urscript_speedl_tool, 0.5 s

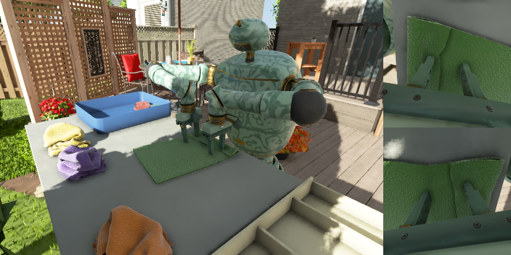R 3 413 865, 12 99 -3, 70 -6 71, 59. L 99 414 759, 4 100 7, -78 7 -63, 47. Base. Camera 1232, 0 39 92, 100 -1 0

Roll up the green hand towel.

speedl(in_tool([-0.001, 0.006, 0.001, 0.02, 0.01, 0.00]), a=5) # right
rq_move(78) # right
speedl(in_tool([0.001, -0.010, 0.001, -0.02, 0.00, 0.00]), a=5) # left
rq_move(121) # left
set_base([0.000, 0.000, 0.000])
